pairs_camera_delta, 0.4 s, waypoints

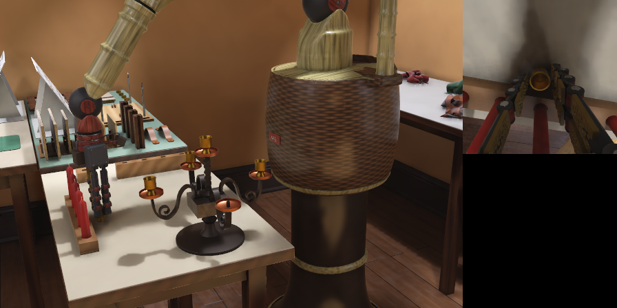R -352 137 1419, 4 95 32, 59 24 -77, 35. Base. Camera 1378, -3 -95 -32

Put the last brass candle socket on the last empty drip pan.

position x=+0 y=-3 z=-1 grip=-35 | base forward=+0 left=+0 turn_left=+0.0
